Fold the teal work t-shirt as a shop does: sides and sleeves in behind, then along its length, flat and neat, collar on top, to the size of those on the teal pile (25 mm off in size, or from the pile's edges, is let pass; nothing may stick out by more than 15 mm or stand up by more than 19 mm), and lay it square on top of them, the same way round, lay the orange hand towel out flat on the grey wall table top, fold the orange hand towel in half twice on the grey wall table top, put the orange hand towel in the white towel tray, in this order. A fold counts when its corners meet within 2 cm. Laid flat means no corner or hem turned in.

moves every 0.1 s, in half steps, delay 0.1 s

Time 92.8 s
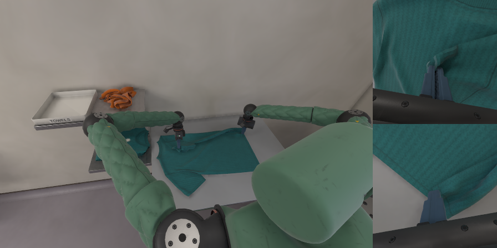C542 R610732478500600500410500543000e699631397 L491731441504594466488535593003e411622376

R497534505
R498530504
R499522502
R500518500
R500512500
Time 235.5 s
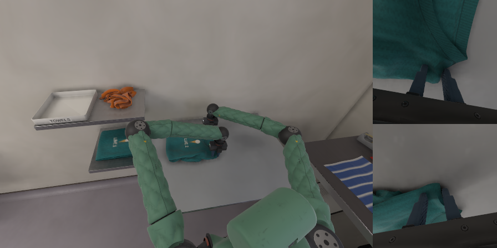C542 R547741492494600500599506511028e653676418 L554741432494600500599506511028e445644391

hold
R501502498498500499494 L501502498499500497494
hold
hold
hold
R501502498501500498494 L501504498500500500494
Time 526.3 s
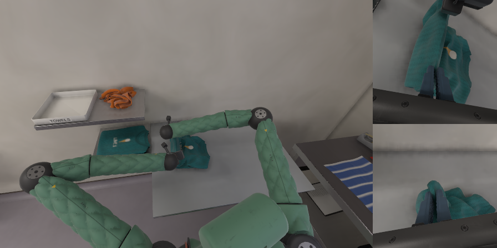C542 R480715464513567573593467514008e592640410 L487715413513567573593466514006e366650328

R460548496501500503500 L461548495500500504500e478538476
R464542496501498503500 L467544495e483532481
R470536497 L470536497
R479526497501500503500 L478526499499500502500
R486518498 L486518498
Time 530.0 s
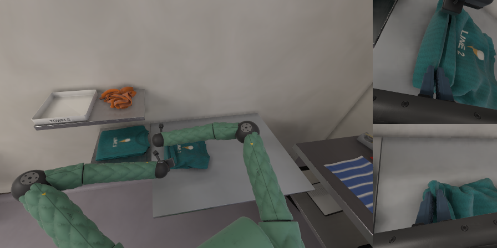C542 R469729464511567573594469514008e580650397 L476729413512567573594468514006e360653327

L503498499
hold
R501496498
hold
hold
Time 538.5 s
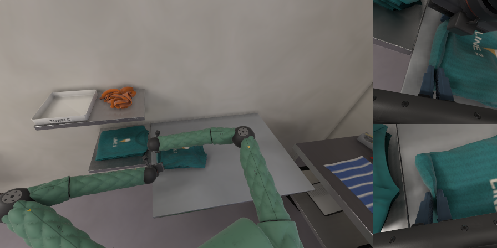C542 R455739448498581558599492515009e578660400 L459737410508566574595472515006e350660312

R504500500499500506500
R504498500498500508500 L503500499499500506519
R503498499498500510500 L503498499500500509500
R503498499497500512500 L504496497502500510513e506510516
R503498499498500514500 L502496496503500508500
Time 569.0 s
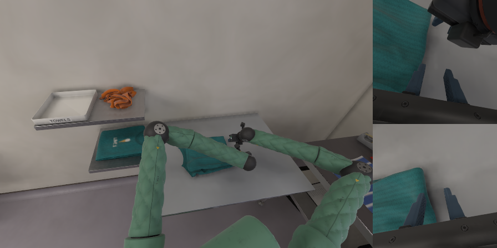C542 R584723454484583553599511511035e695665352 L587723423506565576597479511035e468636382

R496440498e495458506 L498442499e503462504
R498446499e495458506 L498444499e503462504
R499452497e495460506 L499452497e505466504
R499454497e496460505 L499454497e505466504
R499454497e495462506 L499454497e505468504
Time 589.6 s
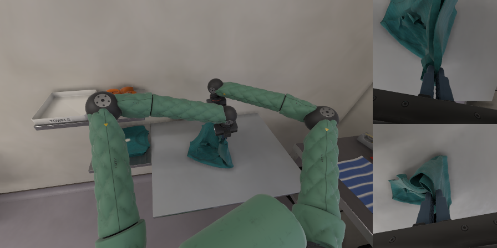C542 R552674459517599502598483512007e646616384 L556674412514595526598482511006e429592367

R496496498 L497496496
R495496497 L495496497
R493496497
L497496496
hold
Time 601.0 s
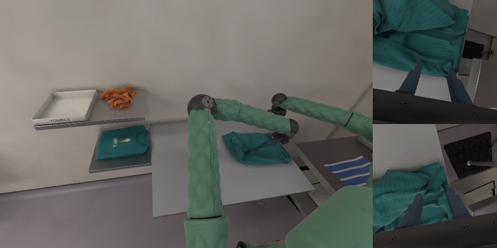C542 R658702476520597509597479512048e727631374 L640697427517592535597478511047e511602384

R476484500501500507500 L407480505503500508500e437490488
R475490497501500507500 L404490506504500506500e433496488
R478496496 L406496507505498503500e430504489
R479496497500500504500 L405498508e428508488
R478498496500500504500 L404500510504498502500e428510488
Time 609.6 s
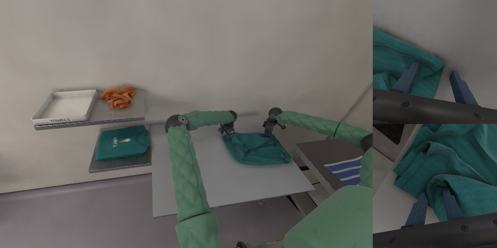C542 R656738478500600500453500412031e726648377 L578740477500600510456491590059e491636391

R500496500
R500496500500500500495 L499504497502500501468
R500496500
R499496502500500500495 L496502498502500501493
R499496502
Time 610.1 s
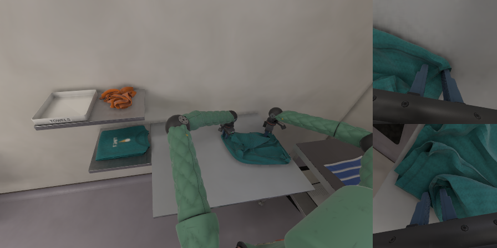C542 R656738479499600500453499412015e726648377 L579740477500600510457491590020e492636391

R500496500501500498495 L498502499502500501493
R500496500
R500496500500500500497 L499502497503500499495
hold
R500496500500500500504 L498500499500500500500
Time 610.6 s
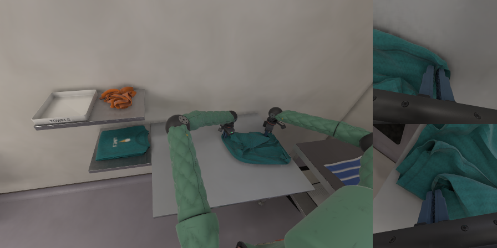C542 R657738480500600500453500412004e725648378 L579740477500599511456490589007e491636391

hold
R499496497500500500495 L499502497500500500495
hold
hold
hold
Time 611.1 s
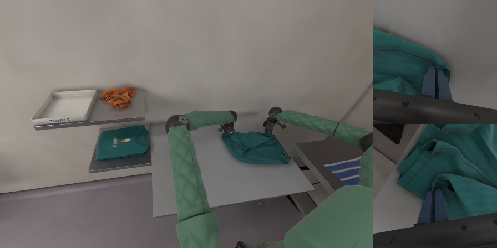C542 R657738480499600500453499412003e725648378 L579740477499599510456491590003e492636391

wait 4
R496490498500498500500 L498494495
R494480499503496499500 L496484494503498499500
R494470499503494499500 L494472490503494499500
R492460498502494501500e482488514 L493460488503494499500
R489450499502492501500e483486512 L493450486501492498500e503486499
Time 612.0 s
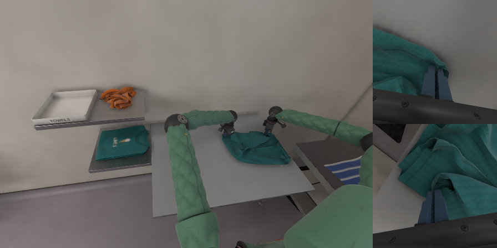C542 R656734480500600501456500410003e726645377 L578737476499599511454490588003e489633390

R488442501503488499500 L493442488501492498500e502478496
R488442501503488499500 L492440485503490499500
R488442503502488501500 L492442485503490499500
R488448501502490501500 L491448487502492501500
R490456502500492500500 L492454489500494500500
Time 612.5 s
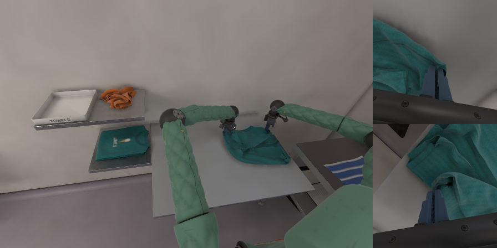C542 R653720481499600503465502406003e726640376 L576723473500599513447489584003e485623387

R493466501501494498500 L494466490500494500500
R494476499501494498500 L494478493e510502502
R496486498 L497486496
R499492497
hold
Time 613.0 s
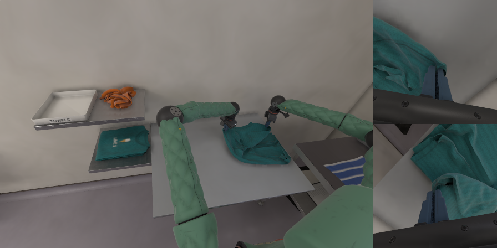C542 R652714482500600503469503405003e725638377 L575717472499599513445488582003e484619385

hold
hold
L497496496
hold
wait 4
L499498497503498499500
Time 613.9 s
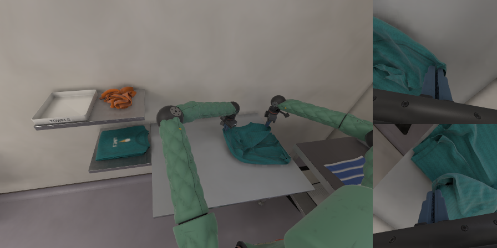C542 R652714482500600503469503405003e725638377 L575717472499599513445488583003e484619385

hold
L497496496500500500500
hold
hold
L499496497
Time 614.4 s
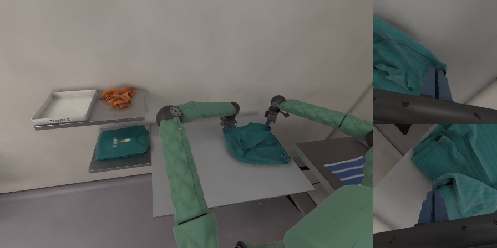C542 R652714482500600503469503405003e725638377 L575717472499599514444488582003e484619385

R497488501502496501500 L501488489501496498500
R494480504502492501500 L501478478503494499500
R492468507503486499500 L503466466503490499500
R490458511504480500500 L504456453503486499500e499478493
R489446515506476501500 L509444444504482497500e498462486
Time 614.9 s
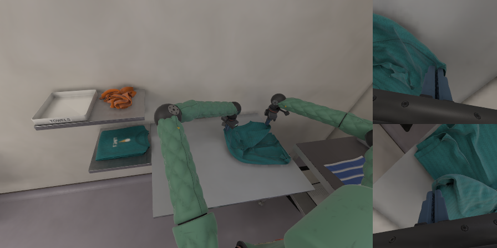C542 R651709484499600505478505403003e724637377 L576711466499599515439487578003e481614383

R488438516506472501500 L512436437502480496500e497458483
R488434516506470501500 L515430436502480496500e498458481
R488432516506470501500 L515428436502480496500e500458482
R486432516506470501500 L516428439504478497500e502458481
R484428515506470501500 L517424440504478495500e505456480
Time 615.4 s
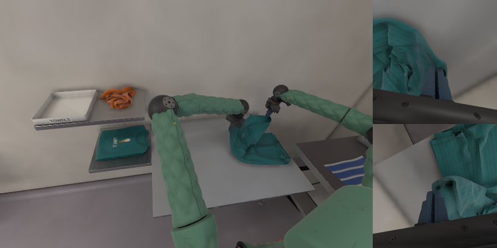C542 R648693488496599510504510401003e722632378 L580694450499598518425487565003e478598375

R484428510506470501500 L521424441502478496500e509458480
R484424510507470499500 L522420444502478496500e512458479
R485426508507470499500 L523422447504478495500e514460480
R486426507509470500500 L521426450506478496500e514460480
R484426506512470503500 L527426453507476494500e520460481
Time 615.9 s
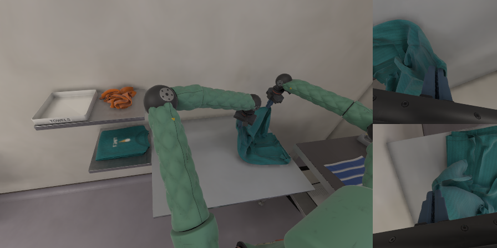C542 R645675492492599514531516406003e720626378 L586675436498597522413488548003e479583366

R482426505514470504500 L535424455508476493500e525460481
R482428505514472502500 L540426457508476493500e531462481
R480424504514472502500 L542424458507476494500e538460480
R480426504513472502500 L545426461507478494500e542462482
R480424504513472502500 L548426463507478494500e545464484
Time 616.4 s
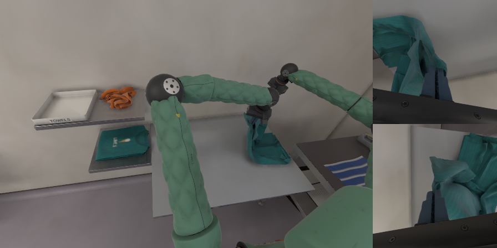C542 R641656493485596523553527420003e719621377 L597656425498596529404490527003e486569358

R481424502513472502500 L549424466508478493500e548464483
R482424500514472502500 L550424468508478493500e551466482
R484424501514474504500 L550422473508478493500e552468483
R487422500512474503500 L549422477507478494500e554472484
R488418501513472502500 L547420480507478494500e555472482
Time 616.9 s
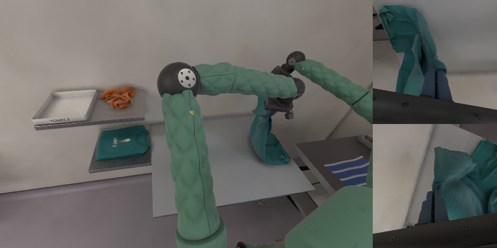C542 R637637495476593529570537439003e718617376 L610636418497594535400495507003e498557349

R491418500513472502500 L545418484508478493500e555474482
R492416498512478503500 L544416487508482493500e552478485
R495414497512484503500 L541416488509488495500e550484488
R496410498514486504500 L542412491509490495500e551486486
R498412499512486503500 L542412491509490495500e553486487
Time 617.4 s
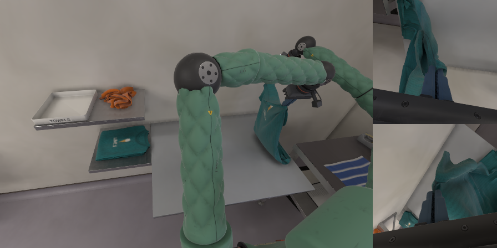C542 R636615495468589533579544458003e715611376 L623615415496591540400500492003e509548341

R499414497512486503500 L541414493509490495500e553488490
R501412498513488502500 L539412492508490497500e555490491
R503412499513488502500 L541412493508490497500e555492491
R501412498512488503500 L540412495509492495500e557494492
R502410496512486503500 L539410496509492495500e560494491
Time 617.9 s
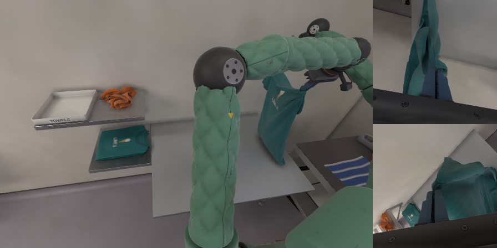C542 R637593496461584538582550473003e711604375 L634593414496589546401504483003e521543334

R504410497512486503500 L537410497507492494500e561498493
R505408498510488502500 L537408497506490496500e567500494
R506412496510488502500 L536412499508490497500e568504497
R504422495510490502500 L531424499508492497500e564506499
R504438495508492502500 L525436499506494496500e555508501
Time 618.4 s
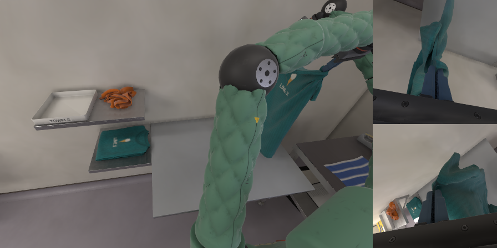C542 R639572495455579540583554487003e705596375 L644571414494586551403508476003e534540328

R502452496506494501500 L518452500505496498500e546510506
R502462496504496500500 L511464501e538512509
R499480497 L503482499503498499500
L499492497
R497496496502500501500
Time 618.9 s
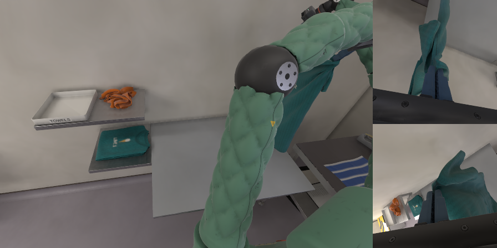C542 R640564495453578541583554491003e701593375 L648564415494585553404510474003e539540326

hold
hold
hold
hold
R495496496 L495496496
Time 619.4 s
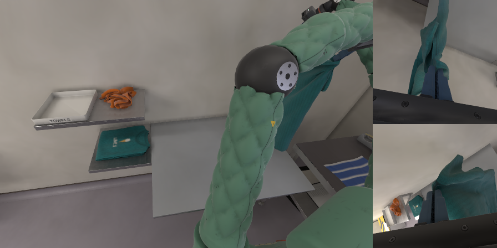C542 R640564495453578542583555491003e702593375 L648564415494585553404510474003e539540326

R494496495 L494496495
hold
hold
hold
hold
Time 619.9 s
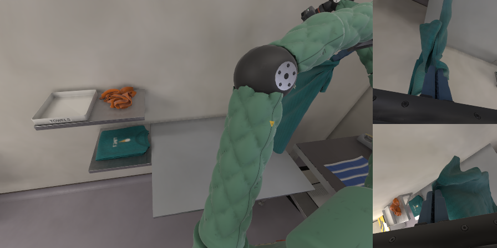C542 R639564495453578542583555491003e702593375 L647564415494585553404510474003e539540326

hold
L497496496
hold
hold
hold
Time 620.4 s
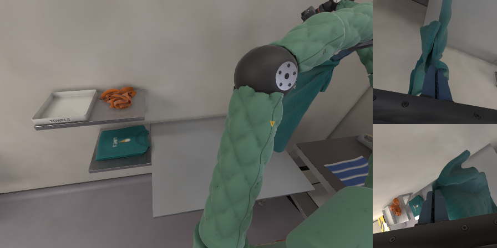C542 R640564495453578542583555491003e702593375 L647564415494585553404510474003e539540326

hold
hold
hold
hold
hold
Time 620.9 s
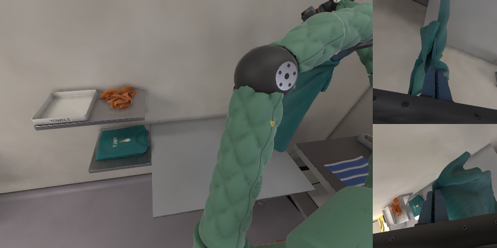C542 R640564495453578542583555491003e702593375 L647564415494585553404510474003e539540326

hold
hold
hold
hold
hold
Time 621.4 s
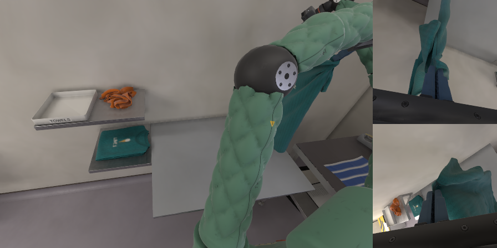C542 R640564495453578542583555491003e702593375 L647564415494585553404510474003e539540326

hold
hold
hold
hold
hold
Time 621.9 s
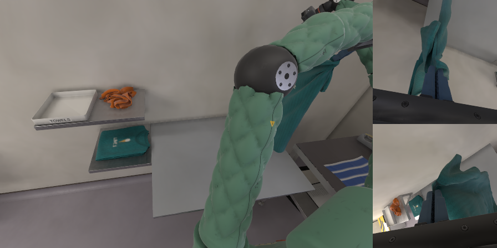C542 R640564495453578542583555491003e702593375 L647564415494585553404510474003e539540326

hold
hold
hold
hold
hold
